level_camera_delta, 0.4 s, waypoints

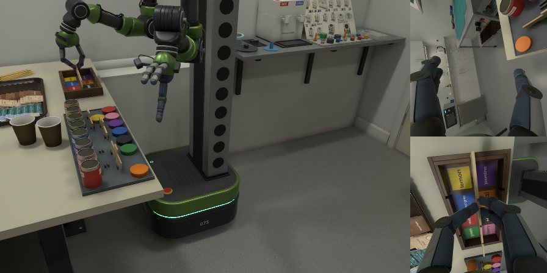R -534 475 1412, 11 99 8, 90 -14 41, 0, tips 0 -7 144, 12 7 146, -12 7 146. L -118 354 807, -13 46 -88, 7 89 45, 126, tips 0 75 145, 12 -74 147, -12 -74 147. Base. Camera 1306, 1 50 87, 100 -3 0

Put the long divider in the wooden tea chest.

R500503500499499503500t500528482i500473483m500472482 L500500500 B500500500
